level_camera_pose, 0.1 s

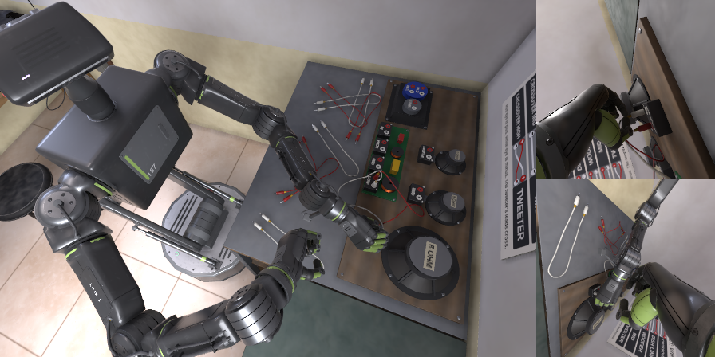R 56 584 120, 76 64 8, -20 12 97, 10, tips 17 29 106, 18 65 107, 6 44 74, -10 40 66, -21 39 60. L 246 731 198, 90 43 11, -14 4 99, 0, tips 17 -37 106, 19 -51 108, 7 -43 74, -10 -41 66, -21 -39 59. Base. Camera 807, -8 88 46, 100 9 0
R514646280576564508480512597010t500500500i500500500m500500500r500500500l500500500 L561683300590543511486504599000t500500500i500500500m500500500r500500500l500500500 B500500500

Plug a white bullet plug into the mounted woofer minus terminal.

R514646280576564508480512597011i500501500m499500500 L561685300590543511486504599001t501495497i501505497m500500498r500500498l500499498
